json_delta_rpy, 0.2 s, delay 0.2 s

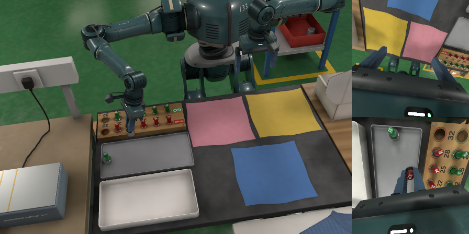R 412 -444 114, 7 -26 -96, -96 -28 1, 16. L 416 22 315, 0 0 -100, 0 -100 0, 110. Base. Camera 1358 -334 1097, -70 5 -72, 15 99 -7

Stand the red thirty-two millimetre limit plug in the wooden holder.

{"right": {"position": {"x": -23.5, "y": -33.2, "z": 0.3}, "grip": 0.09}}
